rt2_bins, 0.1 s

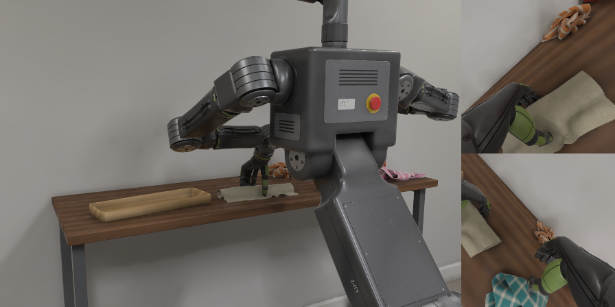R 407 -282 138, -1 0 -100, 97 26 -1, 40, tips 15 19 124, 21 74 125, 4 74 125, -13 75 122, -28 77 109. L 423 -26 17, -2 1 -100, -100 5 2, 74, tips 15 -2 124, 21 -91 125, 4 -91 125, -13 -92 121, -28 -93 108. Base. Camera -835 729 376, 88 -45 -16, -46 -89 0

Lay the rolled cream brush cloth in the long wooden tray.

0 128 128 128 128 128 128 149 128 128 128 128 128 128 128 128 128 128 128 128 128 128 128 128 128 128 128 128 128 76 128 123 128 128 132 128 128 132 128 128 132 128 128 135 128 128 128 128
